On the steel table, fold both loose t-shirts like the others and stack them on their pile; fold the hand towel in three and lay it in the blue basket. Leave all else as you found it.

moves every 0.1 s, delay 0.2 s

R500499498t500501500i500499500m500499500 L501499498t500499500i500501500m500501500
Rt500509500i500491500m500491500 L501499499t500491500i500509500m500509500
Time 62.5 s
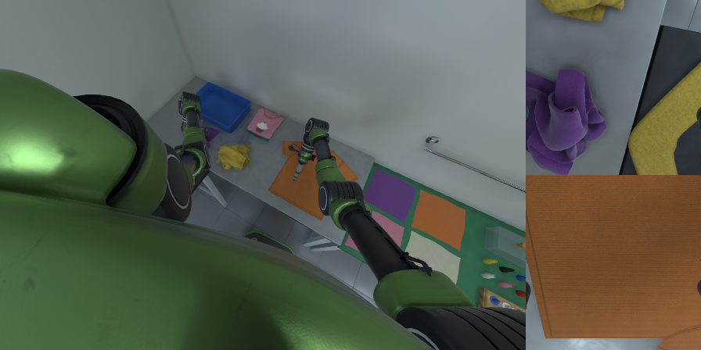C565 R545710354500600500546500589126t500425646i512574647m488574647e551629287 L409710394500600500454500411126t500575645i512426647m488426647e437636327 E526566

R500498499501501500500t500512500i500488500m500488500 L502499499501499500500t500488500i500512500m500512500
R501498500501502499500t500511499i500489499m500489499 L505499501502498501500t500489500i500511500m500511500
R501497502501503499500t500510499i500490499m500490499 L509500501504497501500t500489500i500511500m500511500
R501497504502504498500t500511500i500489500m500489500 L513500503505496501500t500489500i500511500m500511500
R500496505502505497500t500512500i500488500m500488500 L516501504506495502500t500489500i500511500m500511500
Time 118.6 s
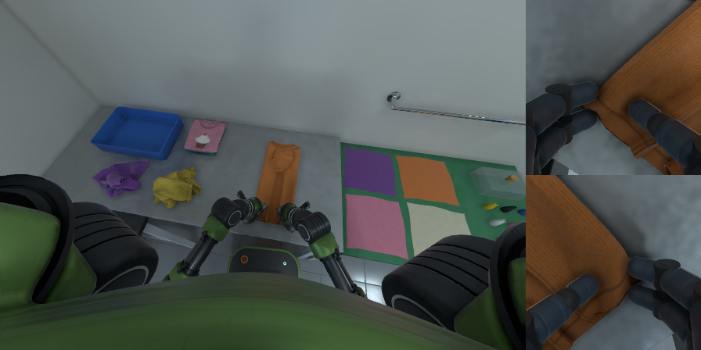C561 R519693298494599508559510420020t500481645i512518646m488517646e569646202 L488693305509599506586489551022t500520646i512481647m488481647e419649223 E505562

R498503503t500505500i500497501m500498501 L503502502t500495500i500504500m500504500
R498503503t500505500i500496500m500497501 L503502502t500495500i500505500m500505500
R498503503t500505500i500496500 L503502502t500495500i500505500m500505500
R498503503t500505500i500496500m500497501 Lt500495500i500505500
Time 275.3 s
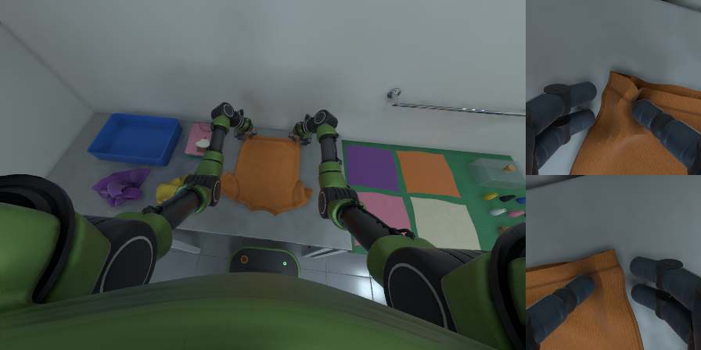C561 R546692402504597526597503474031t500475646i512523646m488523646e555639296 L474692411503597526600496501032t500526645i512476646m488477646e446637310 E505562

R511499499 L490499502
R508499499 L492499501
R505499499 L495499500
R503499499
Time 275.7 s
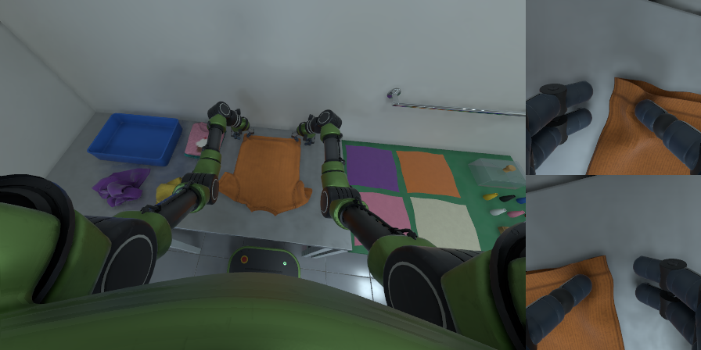C561 R550692401504597526597503474032t500474646i512524646m488524646e556638296 L471692412503597526600497501032t500525645i512476647m488476646e445637311 E505562

L499499499
hold
hold
R500498499 L499498499
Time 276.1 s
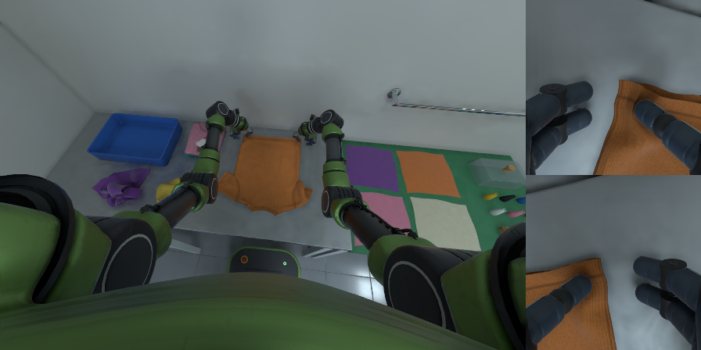C561 R551692401504597526597503474032t500474646i512524646m488524646e556638296 L470692412503597526600496501032t500525645i512476647m488476646e444637311 E505562

R500497499t500504499i500498500m500498500 L499497499t500496499i500503499m500502499
R500494499t500501500i500499500m500499500 L498494499t500500501i500501500m500499500
R500492499t500504499i500497500m500497500 L498492499t500496499i500503499m500503499
R501490499t500499500i500501500m500500501 L497489499t500501501i500500501m500500501
R502487498i500501500 L497487498t500501500
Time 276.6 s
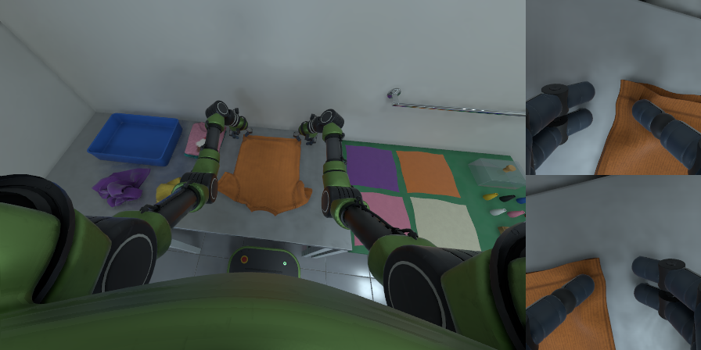C561 R551691401504597526597503474029t500477645i512522646m488523646e556638296 L469690412503597526600497501029t500523645i512478646m488477646e444637311 E505562

R503485498m500501500 L497484498
R503483497 L498483497
R503482494499501501500 L500482496499501500500
R504480490498501501500 L504483494498502499500
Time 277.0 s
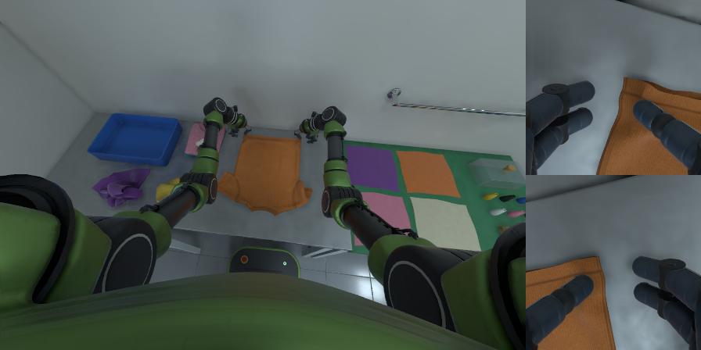C561 R552687401504597526597503474030t500476645i512523646m488523647e557638296 L468686412503597526600496501030t500524645i512477647m488477647e444637311 E505562

R505479479497502501500 L514482489497504499500
R505478467496502500500 L524483483496504499500
R505479454496502501500 L535484478496505499500
R505481446496502501500 L543486475496505499500
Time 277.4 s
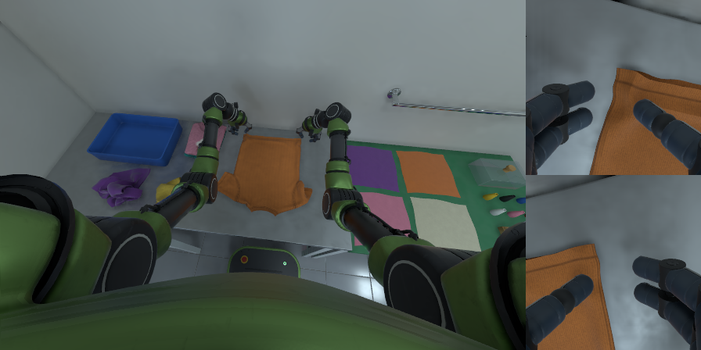C561 R554679395503597523596503472030t500476645i512523646m488523647e557641293 L472680409505597523600496498030t500524645i512477647m488477647e445637310 E505562

R503486441495503501500 L547489477496505499500
R501491441495503501500 L547493479495504499500
R499495443495503501500 L547496482496503499500
R498498444495502501500 L546498484497502499500
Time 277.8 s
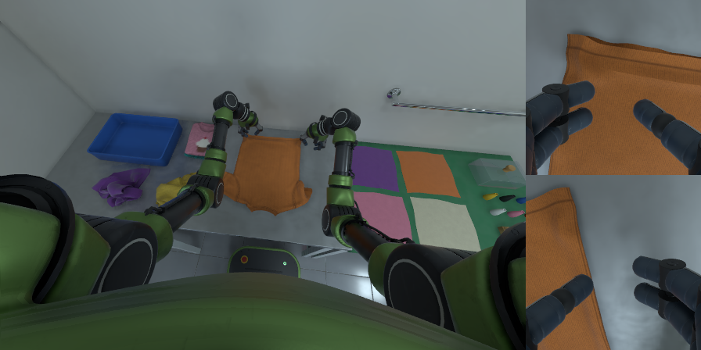C561 R554674377503598518595503469030t500476645i512523646m488523647e556648280 L487676401507598518600495493030t500524645i512477647m488477647e450638308 E505562

R498500443494502501500 L548499485497502499500
R497500442494502500500 L549500485498502499500
R497501441494502500500 L550501486498502499500
R496501441494502501500 L551502487498502499500
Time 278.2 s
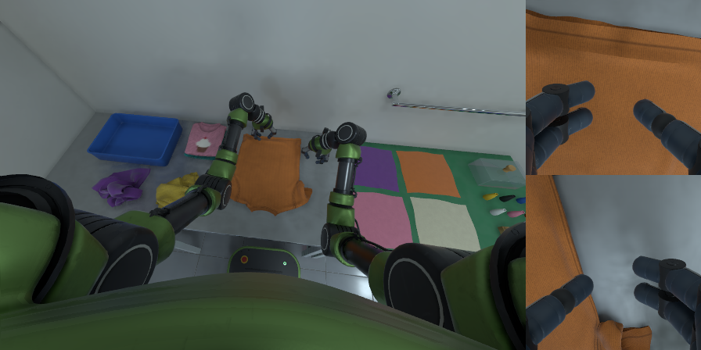C561 R553674357502599513594503467030t500476645i512523646m488523647e555653266 L503676395508599514599494490030t500524645i512477647m488477647e457637308 E505562

R495502441494502501500 L552503488498502499500
R494502442495501501500 L552504488498501499500
R494503445495501501500 L550505490498501499500
R494503449495501501500 L546505491498501499500
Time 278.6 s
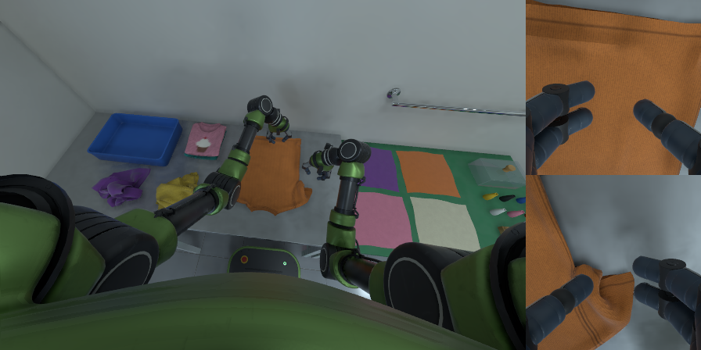C561 R551674337501600507593501464030t500476645i512523646m488523647e552656251 L521678391509599511599493488030t500524645i512477647m488477647e464635308 E505562

R494503455496502500500 L541505493
R494502461497501500500 L535505494499501499500
R495502468497501500500 L529505496499501499500
R496502474 L522504497
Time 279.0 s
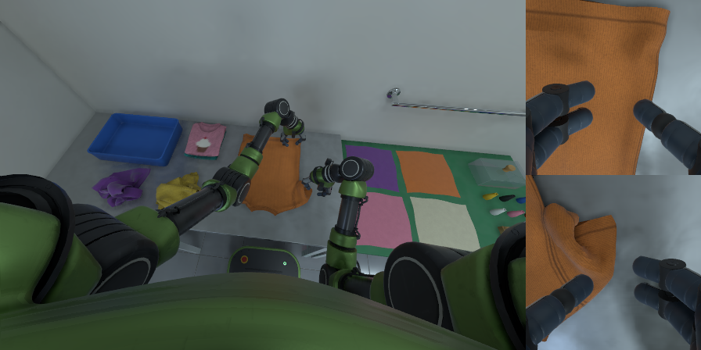C561 R549675321501600503593500463030t500476645i512523646m488523647e549657237 L536680389509599509599492488030t500524645i512477647m488477647e472631310 E505562

R497502481 L516502498
R497501487 L510502498
R498500493499500500500
hold
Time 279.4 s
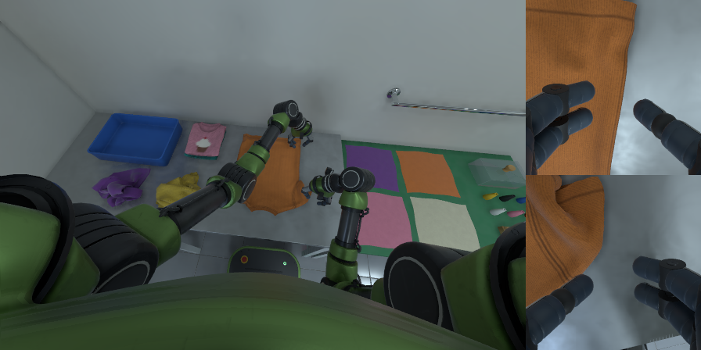C561 R548676314500600501593500462030t500476645i512523646m488523647e548656230 L542681388509599508599492487030t500524645i512477647m488477647e475628311 E505562

L500499499
hold
hold
B504501499
B514503497
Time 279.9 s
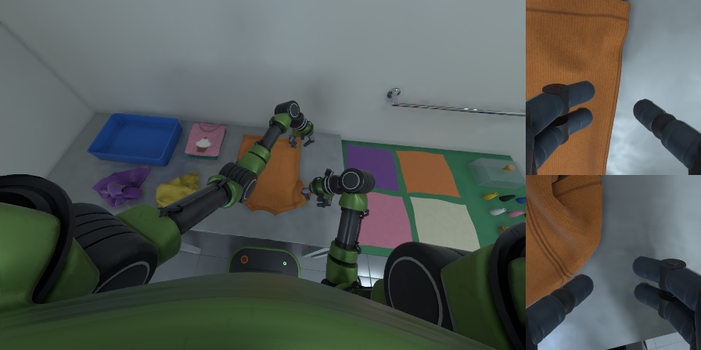C561 R548676314500600500593500462030t500476645i512523646m488523647e548656230 L543681388510599508599491487030t500524645i512477647m488477647e476628311 E505562

B527505495
L499501503499500500500 B536507494
B536507494
B526505496
